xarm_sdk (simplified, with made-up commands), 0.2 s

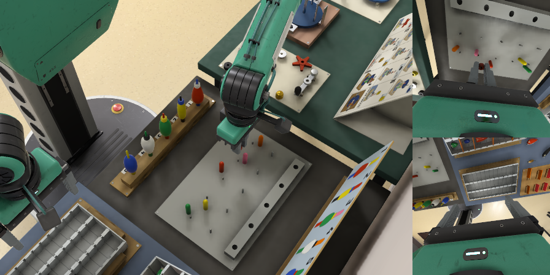R 452 -344 1063, 0 0 -100, 0 -100 0, 110. L 561 61 851, 0 0 -100, 0 -100 0, 13. Base. Camera 858 -423 1797, -33 41 -85, 79 61 -2
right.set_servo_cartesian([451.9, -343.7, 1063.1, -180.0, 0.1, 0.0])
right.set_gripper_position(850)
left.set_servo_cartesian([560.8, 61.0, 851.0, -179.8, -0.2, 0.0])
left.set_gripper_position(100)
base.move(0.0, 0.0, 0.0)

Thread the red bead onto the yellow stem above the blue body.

right.set_servo_cartesian([451.7, -343.6, 1063.0, -180.0, 0.1, 0.0])
left.set_servo_cartesian([523.0, 22.9, 867.2, -179.9, 0.1, 0.0])
left.set_gripper_position(0)
base.move(-0.1, 0.0, 0.0)
